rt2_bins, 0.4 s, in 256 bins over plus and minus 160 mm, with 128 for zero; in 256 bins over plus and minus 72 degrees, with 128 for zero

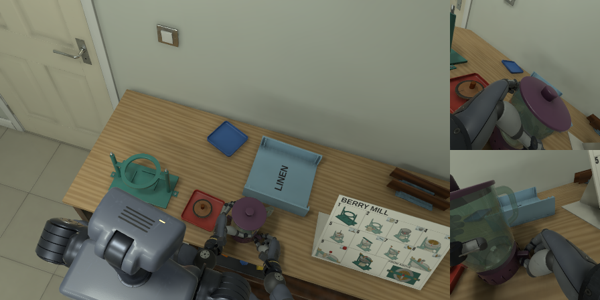R 390 -281 16, 37 67 -65, 88 -48 0, 0, tips 14 42 122, 15 61 125, 7 45 63, -10 43 56, -22 42 51. L 409 -206 123, 60 -72 -34, -77 -64 -1, 96, tips 15 20 118, 21 -112 120, 4 -113 122, -12 -115 117, -28 -111 97. Base. Camera -96 -194 1399, 51 9 -85, 31 -95 8

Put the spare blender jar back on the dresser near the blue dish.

0 128 128 128 128 128 128 255 128 128 128 128 128 128 128 128 128 128 128 128 128 128 128 128 128 128 128 128 128 17 129 91 128 127 149 131 128 139 129 128 133 131 128 132 131 128 128 128
